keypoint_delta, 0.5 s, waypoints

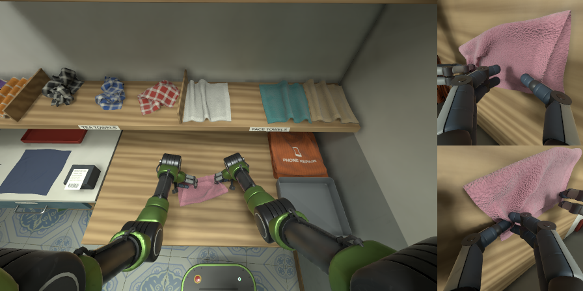R 0 973 462, -56 83 5, -82 -55 -15, 0, tips 0 -7 143, 12 5 144, -12 5 146. L -142 956 426, 52 85 0, -85 52 0, 34, tips 0 27 144, 12 -24 147, -12 -25 147. Base. Head 0 54. Camera 1002, 0 82 58, 100 0 0

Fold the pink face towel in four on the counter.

R491500500t500528482i500479488m500475485 L501503500505498500497503500t500499501i500500500m500500499 B500500500 E500500
